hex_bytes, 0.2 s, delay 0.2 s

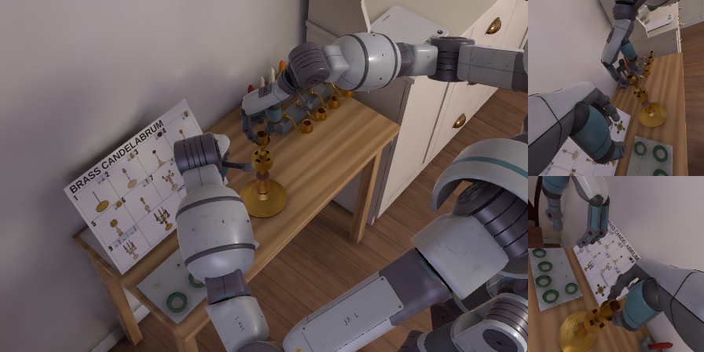R -15 1208 1069, 1 100 -1, -100 1 8, 4, tips 11 40 153, 36 75 155, 9 56 87. L -113 1177 901, 1 100 0, -2 0 -100, 44, tips 21 -26 153, 30 -90 154, 6 -90 154. Base. Camera 1485, 0 79 61, 100 1 0

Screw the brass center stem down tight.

800800800800800800FFF8277FD7FC7DA806803800800800800800800800800800A19800800800800800800800800800800800800
